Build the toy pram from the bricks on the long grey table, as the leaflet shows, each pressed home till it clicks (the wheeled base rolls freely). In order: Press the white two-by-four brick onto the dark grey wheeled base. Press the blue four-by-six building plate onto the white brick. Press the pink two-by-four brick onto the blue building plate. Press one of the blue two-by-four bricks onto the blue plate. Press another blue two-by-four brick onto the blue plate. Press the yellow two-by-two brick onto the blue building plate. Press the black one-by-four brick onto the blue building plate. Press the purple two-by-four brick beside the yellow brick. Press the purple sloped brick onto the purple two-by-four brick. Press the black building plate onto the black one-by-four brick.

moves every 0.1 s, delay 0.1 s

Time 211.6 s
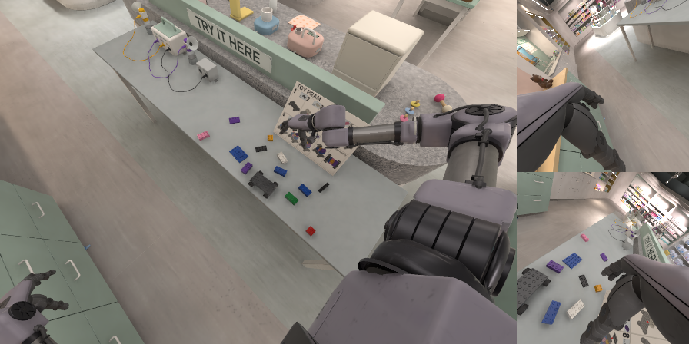C564 R537665372500600500427500569096t515488623i526605624m505606625r484606622l460602603e620582318 L348665235500600500573500431096t515512623i526395624m505394625r484394622l460398603e432636178 E453565

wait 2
Lr501511501l500502501
Lr504542494l505524507
Lr505563467l511553495
Lr504552447l512561467
Lr501524457l507540453
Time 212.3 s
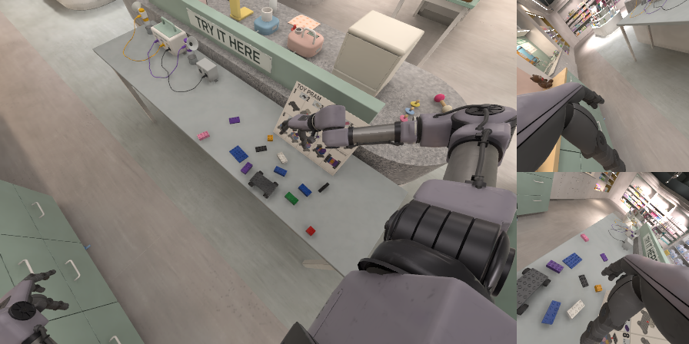C564 R537665372500600500427500568096t515488623i526605624m505606625r484606622l460602603e620582318 L348665235500600500573500431096t515512623i526395624m505394625r488436614l466424610e432636178 E453565

Lr500504478l502511465
Lr500501493l499498484
Lr500500494l500499494
R497499498500499501500 L502501503500502500500t500497501i500503501m500504500r500499496
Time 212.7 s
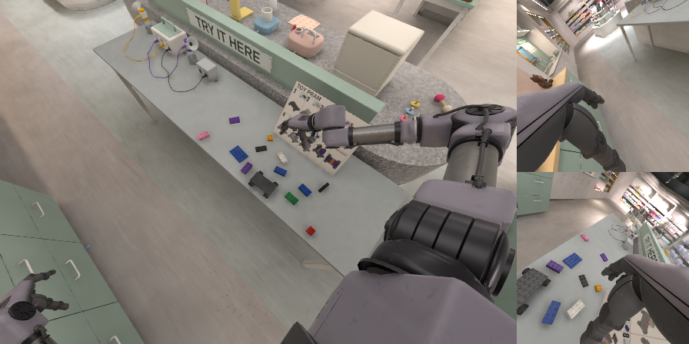C564 R537665372500600500427500568096t515488623i526605624m505606625r484606622l460602603e620582318 L348665235500600500573500431096t515512623i526395624m505394625r489461570l473462563e432636178 E453565

R493496494e498492504 L506501508500505500500t500493501i499507501m500507500
R488494490499497502500 L510502514500508500500t500490501i499510501m500510500l500500499
R485492488499496503500 L513503519500511500500t500489501i499510500m500511500
R482490484499496504500e501505498 L516504523500514500500t500489500i499510500m500511500
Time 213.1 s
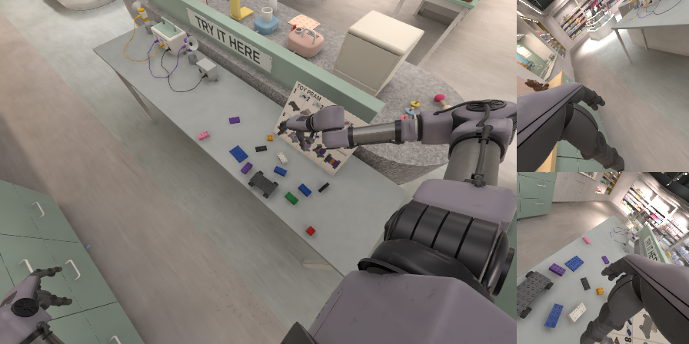C564 R534664369498600499425499567096t515488623i526605624m505606625r484606622l460602603e619580319 L351665239500600500568500426089t515505624i525402626m505401625r489460566l473463560e433637180 E453565

R479489481499495505500e501507497 L519504526500516500500t500489500i499510500m500511500
R478488480499494505500e501505498 L520504527500517500500t500490500i499510500m500506500
R479486479499494505500e500503499 L520505528500517500500t500492500i500504500m500505500r500500499l500500499
R480485478498494505500e500503499 L520504528500517500500t500499500i500499500m500501500r500501500l500500501
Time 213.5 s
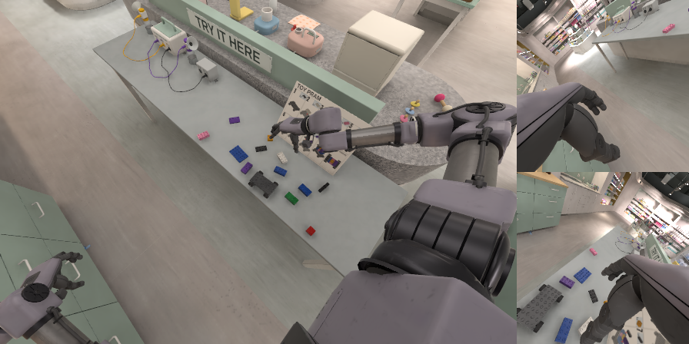C564 R524658360491600498420494560096t515488623i526605624m505606625r484606622l460602603e619582318 L360667251500600500546500411061t515491625i524416626m505414625r489460566l473462559e436638189 E453565

R481485477498494505500 L520504529500518499500t500499500i500501500m500504500r500500501l500500501
R481486478499494505500 L519505527500517499500t500493500i500505500m500504500r500500499l500500499
R481485477499494505500 L519504527500517500500t501482498i499510499m500508499r500500497l500500497
R483484477498494505500 L519504526500516500500t500501500i500501500m500501500r500499500l500500499
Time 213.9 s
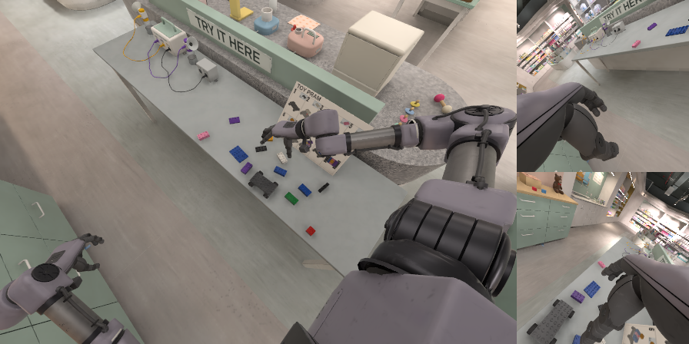C564 R516652352485599495416490553096t515488623i526605624m505606625r484606622l460602603e619583318 L367669262500600500524500403056t515488625i524417626m505417625r489460566l473462560e437637197 E453565

R485484477498494505500 L516503523501514500500t500506500r500500501l500500501
R486486479499495504500 L514503519500511500500
R489488481499496504500 L511503515500509500500i500498500
R492490486499496503500 L508502512500507499500m500499500
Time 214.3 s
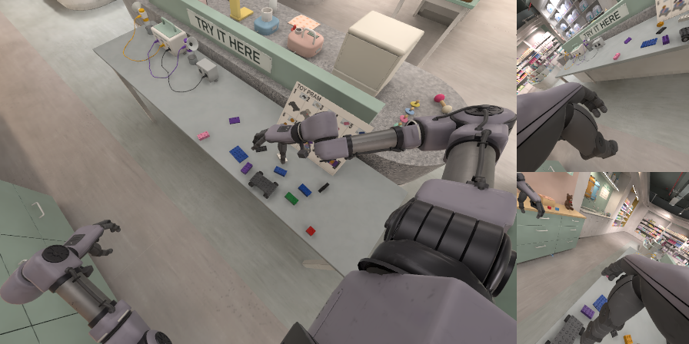C564 R509645341479597491413485546096t515488623i526605624m505606625r484606622l460602603e619584318 L375671272500600500502500400054t515487624i524419626m505419625r489460566l473462559e439635205 E453565

R493492488499497502500 L505501508500505500500
R495495492500498501500e499496503 L504501504500503500500
Re499496502 L502500501
hold
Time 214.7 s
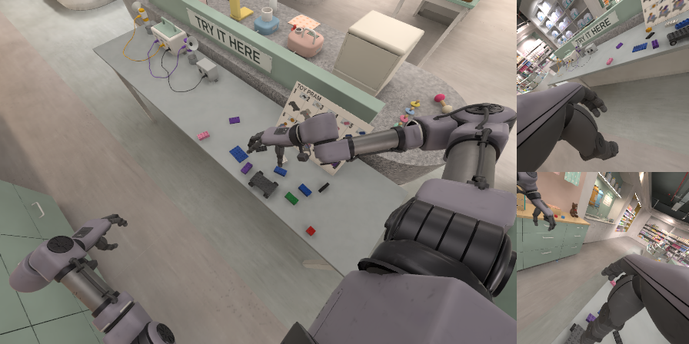C564 R506641336476597490411482542096t515488623i526605624m505606625r484606622l460602603e619582319 L378671276500600500494500400056t515489624i524418626m505418625r489460566l473462559e440634209 E453565

hold
hold
B500500497
B500498491
B500496482
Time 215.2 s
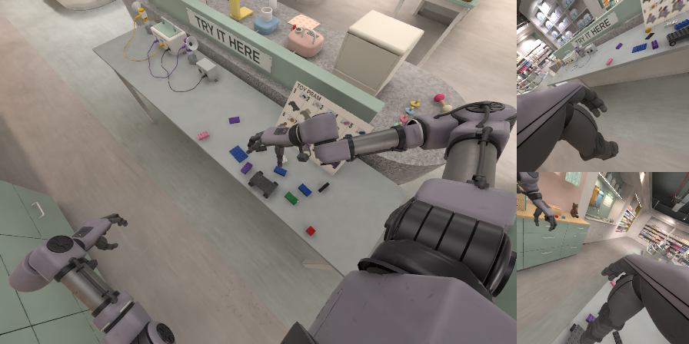C564 R506641336476597490411482542096t515488623i526605624m505606625r484606622l460602603e619582319 L378671277500600500494500400056t515489624i524418626m505418625r489460566l473462559e439634209 E453565

B499495472
B499493463
B499492454
B499490448
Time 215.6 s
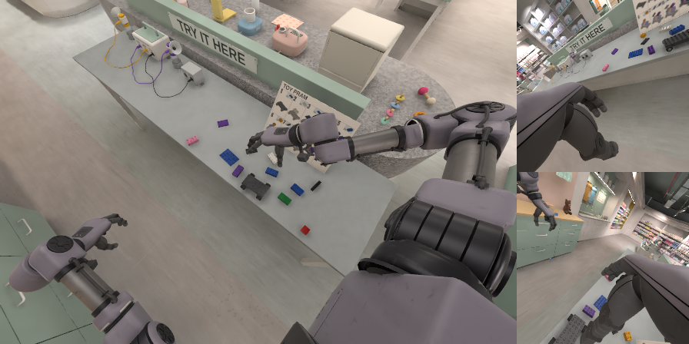C564 R510641335476597491412482545096t515488623i526605624m505606625r484606622l460602603e625582313 L380671278500600500491500400056t515489624i524418626m505418625r489460566l473462559e441634211 E453565

B499489440
B498488435
B498487430
B498486425
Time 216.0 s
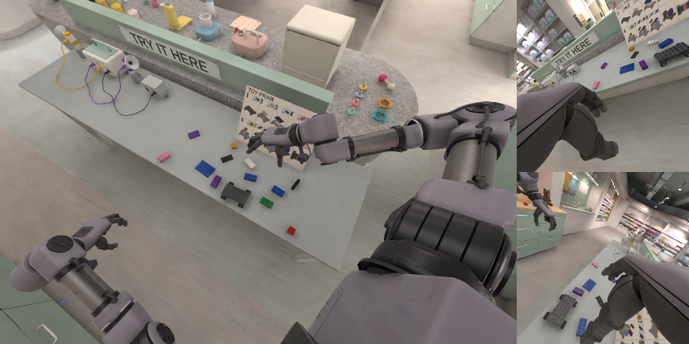C565 R506641331476597491412482545096t515488623i526605624m505606625r484606622l460602603e618582310 L376671275500600500491500400056t515489624i524418626m505418625r489460566l473462559e436634205 E453565

B498486421
B498485420
B498485420
L500500500 B498485419
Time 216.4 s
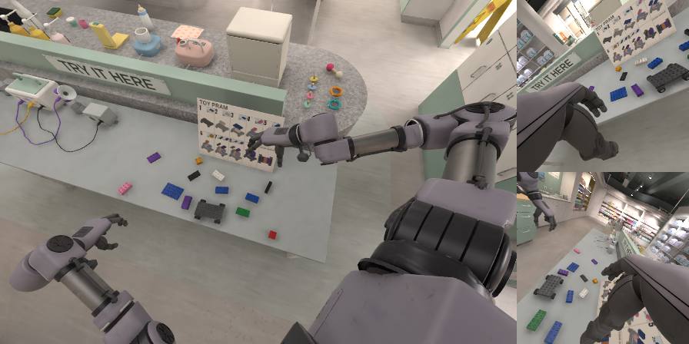C564 R511643335476596491412482545096t515488623i526605624m505606625r484606622l460602603e624584315 L381673279500600499491500400056t515489624i524418626m505418625r489460566l473462559e441635209 E453565

B498486422
B498486423
R501500500500500500500 B498486426
Re500500500 B498488433
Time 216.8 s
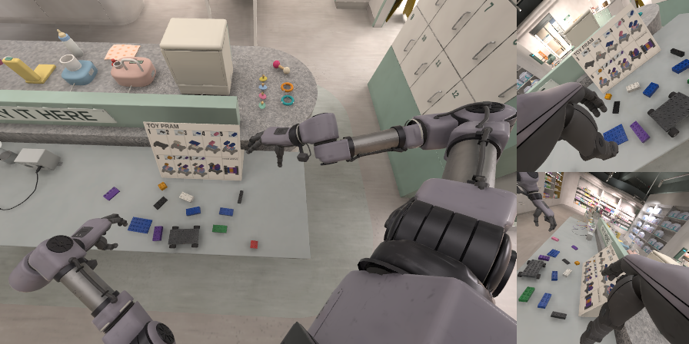C565 R511643333476596490412482544096t515488623i526605624m505606625r484606622l460602603e623584314 L381673276500600500492500400056t515489624i524418626m505418625r489460566l473462559e442636207 E453565

B498489438
R500500500 B499490445
B499491451
B499492459
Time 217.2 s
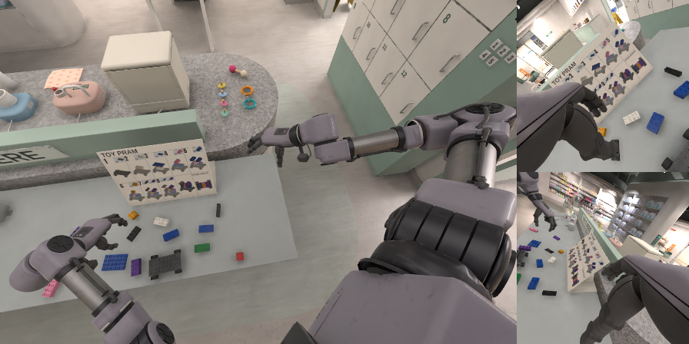C564 R510643333475596490412482544096t515488623i526605624m505606625r484606622l460602603e623584314 L381673276500600500492500400056t515489624i524418626m505418625r489460566l473462559e442635207 E453565

B499494467
B500496476
B500497486
hold
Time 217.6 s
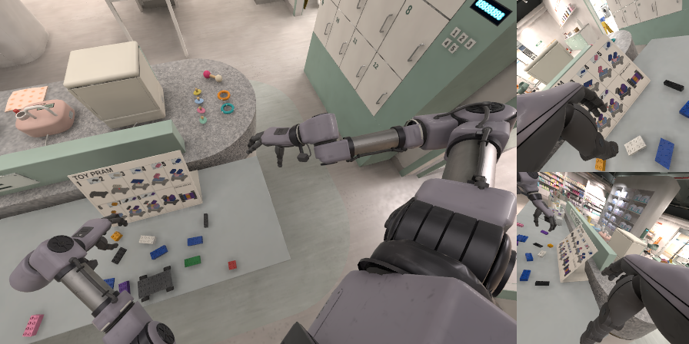C564 R507642332476596490411482543096t515488623i526605624m505606625r484606622l460602603e619582315 L378672273500600500493500400056t515489624i524418626m505418625r489460566l473462559e440634205 E453565

hold
hold
hold
hold
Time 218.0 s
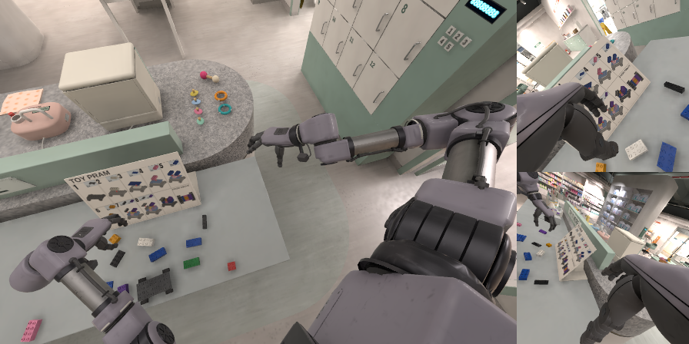C564 R506642332476596490411482542096t515488623i526605624m505606625r484606622l460602603e619582315 L378671272500600500494500400056t515489624i524418626m505418625r489460566l473462559e440634204 E453565

E502500
E513499
E534498
E562496
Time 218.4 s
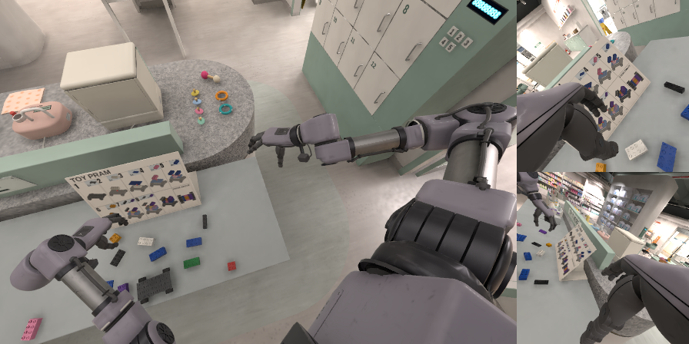C564 R506642332476596490411482543096t515488623i526605624m505606625r484606622l460602603e619582315 L378672272500600500494500400056t515489624i524418626m505418625r489460566l473462559e440634205 E454564

E590494
E615493
E636491
E654490
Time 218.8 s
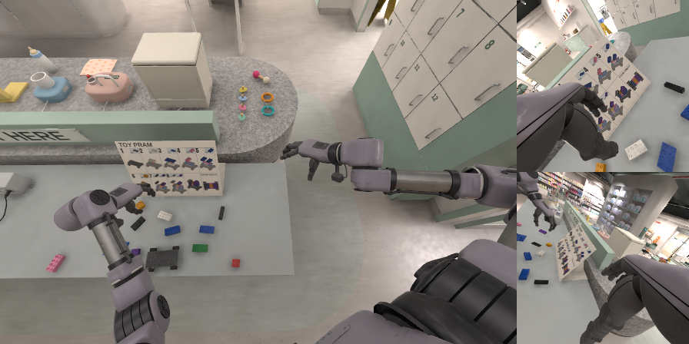C563 R531641326474596497426482565096t515488623i526605624m505606625r484606622l460602603e635582278 L392671303500600500467500406056t515489624i524418626m505418625r489460566l473462559e433634221 E473563

E666489
E672489
E670489
E663490
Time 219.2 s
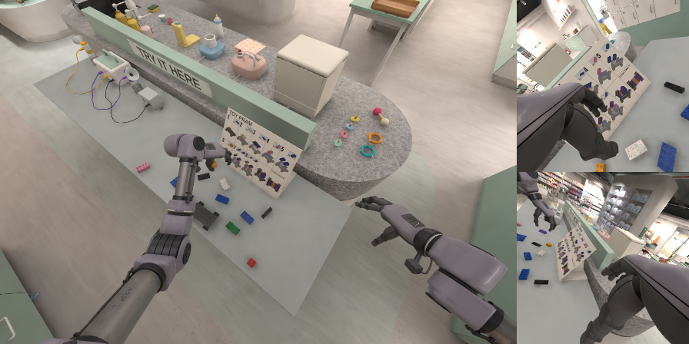C561 R582644284478596514482482597096t515488623i526605624m505606625r484606622l460602603e634584182 L458674353500600500415500447056t515489624i524418626m505418625r489460566l473462559e440636263 E513561

E650491
E630492
E607493
E579495
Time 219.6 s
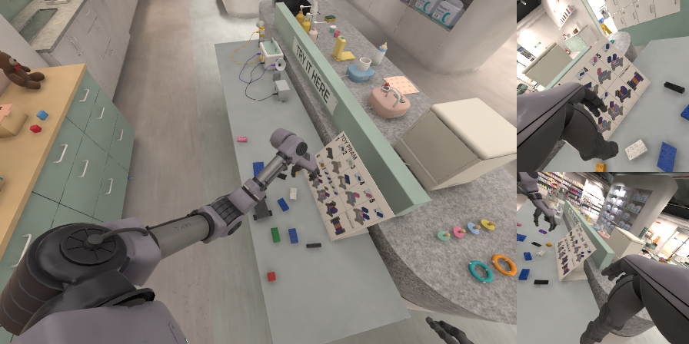C559 R598645216492596525549482585096t515488623i526605624m505606625r484606622l460602603e573585105 L548675349500600500401500514056t515489624i524418626m505418625r489460566l473462559e476637292 E552558

E549497
hold
hold
hold
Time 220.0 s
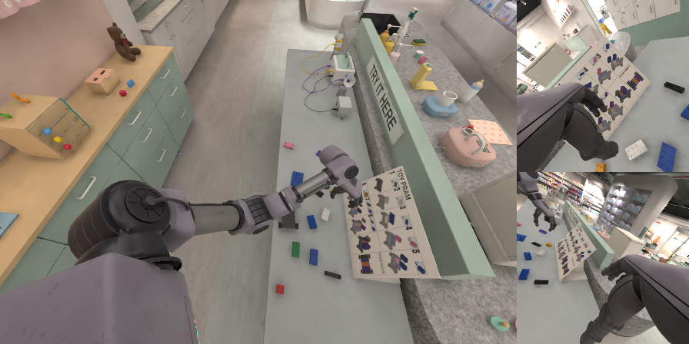C558 R591645187500596526574482565096t515488623i526605624m505606625r484606622l460602603e531586090 L587675328500600500411500545056t515489624i524418626m505418625r489460566l473462559e501638298 E568557

hold
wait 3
R500502500e500502500 L500502500
R500507500e500507500 L500507500e500507500
R500514500e500514500 L500514500e500514500
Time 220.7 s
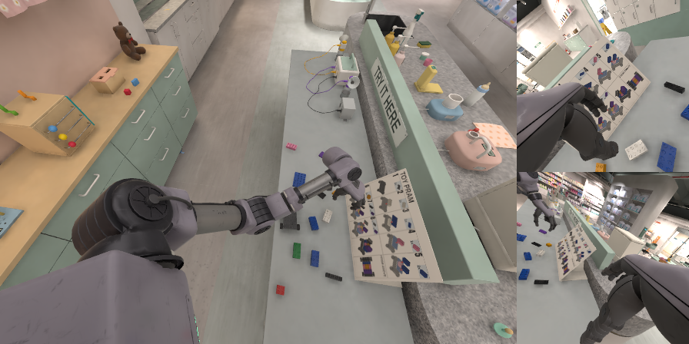C558 R591646185501596526575482563096t515488623i526605624m505606625r484606622l460602603e528586090 L589676327500600500412500547056t515489624i524418626m505418625r489460566l473462559e502638298 E568557

R500519500e502516500 L500519500e500519500
R500524500e508506501 L500524500e500521500
R500527501e515496502 L500527500e499522500
R500525501e512503502 L500525500e499522500
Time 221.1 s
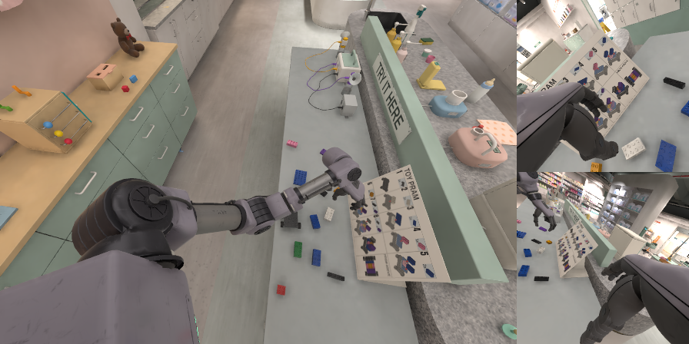C557 R587646188501596526576482563096t515488623i526605624m505606625r484606622l460602603e526583093 L586676330500600500412500547056t515489624i524418626m505418625r489460566l473462559e499638302 E568557

R500523501e503517501 L500522500e500522500
R500522501e501521500 L499522500e500522500
R500522500e500523500 L500522500e500522500
R500521500e497525499 L500520500e500521500
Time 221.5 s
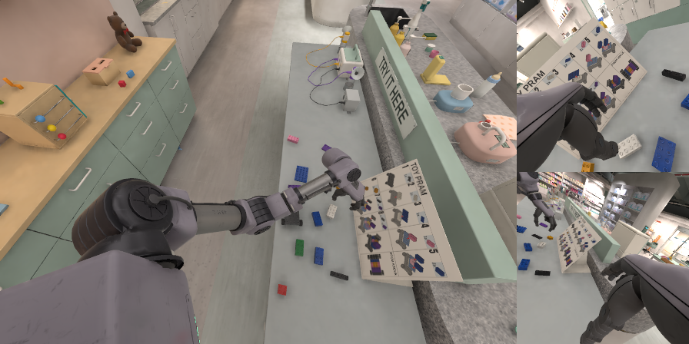C557 R585648184501596526576482563096t515488623i526605624m505606625r484606622l460602603e526579089 L585678325500600500412500548056t515489624i524418626m505418625r489460566l473462559e497638297 E568557

R500521500e497526499 L500520500e500521500
R500521500e497525499 L500522500e500521500
R500522500e500521500 L500522500e500521500
R500522500e501519500 L500521500e500521500
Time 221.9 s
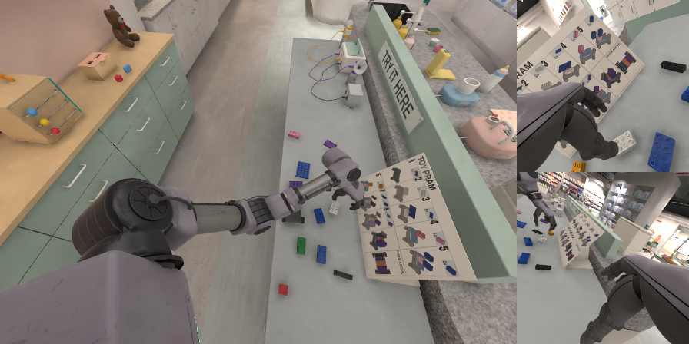C557 R589647186501596526575482564096t515488623i526605624m505606625r484606622l460602603e531580091 L587677328500600500411500546056t515489624i524418626m505418625r489460566l473462559e500638299 E568557

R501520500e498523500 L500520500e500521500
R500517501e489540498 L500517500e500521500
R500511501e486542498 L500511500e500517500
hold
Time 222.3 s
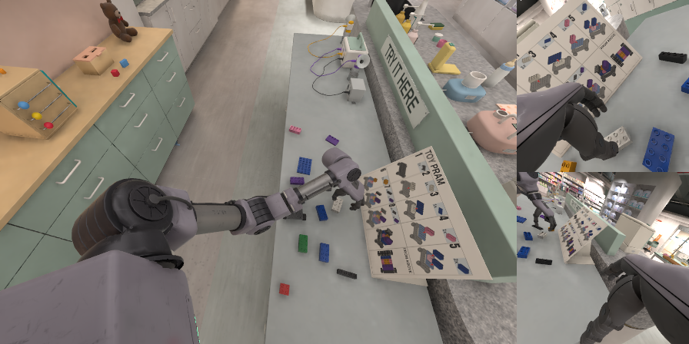C557 R582646188501596526576482562096t515488623i526605624m505606625r484606622l460602603e519582093 L582676329500600500412500548056t515489624i524418626m505418625r489460566l473462559e495638302 E568557

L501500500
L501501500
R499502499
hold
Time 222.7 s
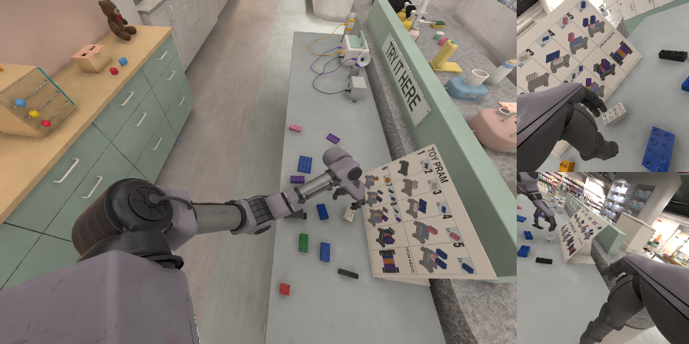C558 R589644182501596526576482563096t515488623i526605624m505606625r484606622l460602603e525585087 L589674323500600500412500548056t515489624i524418626m505418625r489460566l473462559e502637296 E568557

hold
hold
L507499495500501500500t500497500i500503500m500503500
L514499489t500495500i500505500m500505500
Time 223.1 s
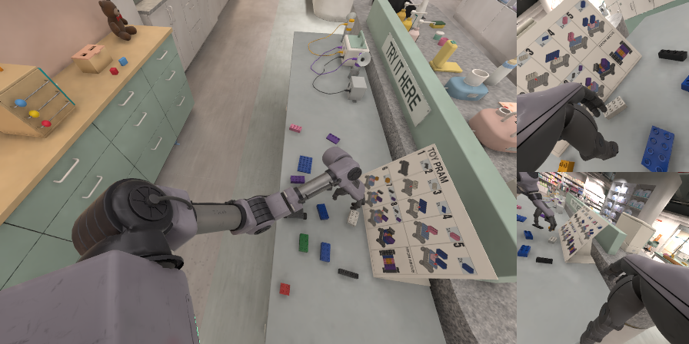C558 R589645182501596526576482562096t515488623i526605624m505606625r484606622l460602603e525585087 L589675323500600500412500548056t515489624i524418626m505418625r489460566l473462559e502637296 E568557

L520499486500502500500t500495500m500505500
L521501485500503500500t500496500i500505500m500505500
L516504489t500496500i500504500m500504500
L508507494t500499500i500501500m500501500
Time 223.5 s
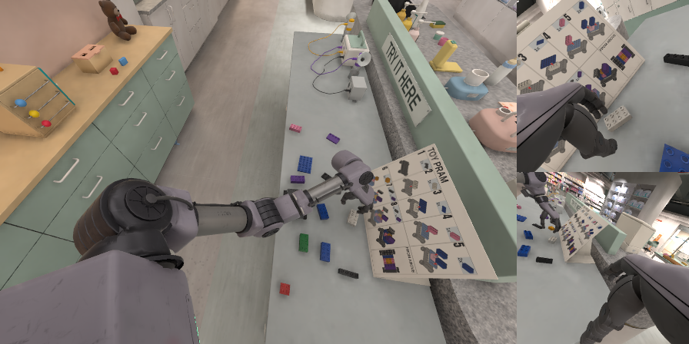C558 R589645182501597526576482562096t515488623i526605624m505606625r484606622l460602603e525585087 L597674318500600500414500551046t515484624i523423626m505423625r489460566l473462559e508633292 E568557

L502506497t500494499i500504499m500503499r500500499l500500499
R500500500 Lt500499500i500501500m500501500r500500501l500500501
Lt500498500i500502500r500500501l500500501
Lt500501500i500499500r500500501
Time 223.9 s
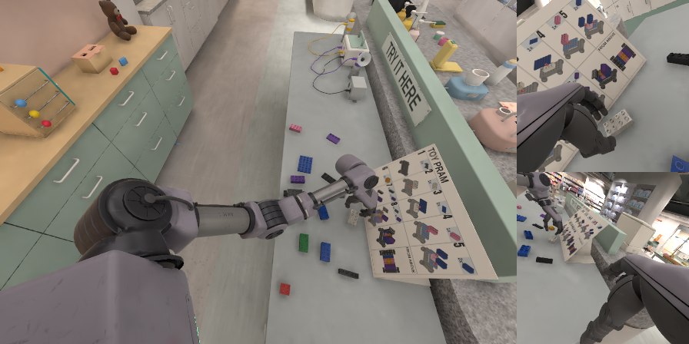C558 R589645182501596526576482562096t515488623i526605624m505606625r484606622l460602603e525585087 L599676316500600500414500551038t515480624i523426625m505426625r489460566l473462560e510632291 E568557

L501501499
L503504495l500500499
L504509490500499500500
L504516489500498500500
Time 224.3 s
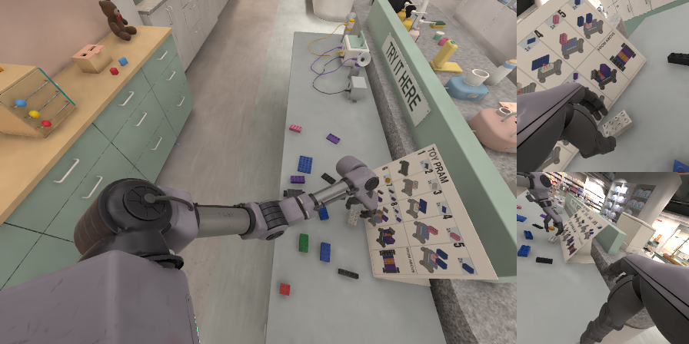C558 R589645182501596526576482562096t515488623i526605624m505606625r484606622l460602603e525585087 L600677315500600500414500551039t515480624i523426625m505426625r489460566l473462560e510632291 E568557

L504522490500498500500
L502520494
L501514498
L500507500
